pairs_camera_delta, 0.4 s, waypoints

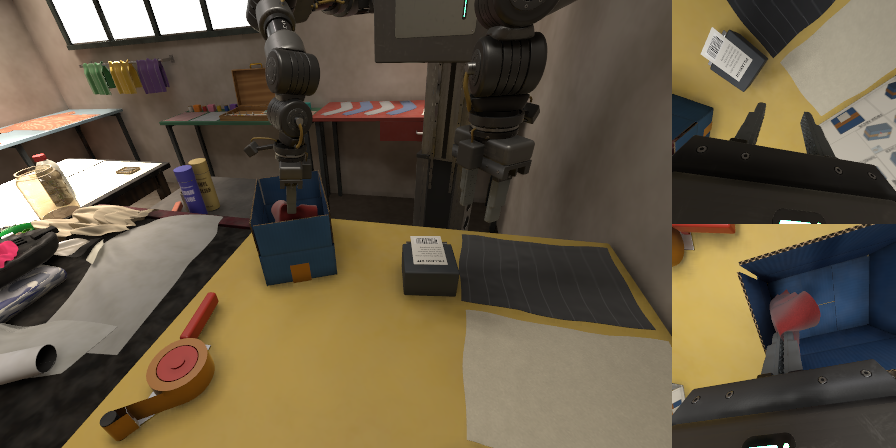R -104 -40 738, -6 85 53, -13 -53 84, 3. L 237 -31 519, 9 84 54, 33 49 -81, 50. Base. Camera 1366, -8 -84 -54

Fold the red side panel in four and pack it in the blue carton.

R: position x=+0 y=+2 z=+0 rotation rx=-0.2 ry=-0.1 rz=+0.0 grip=+1 | L: position x=+0 y=+0 z=+0 | base forward=+0 left=+0 turn_left=+0.0
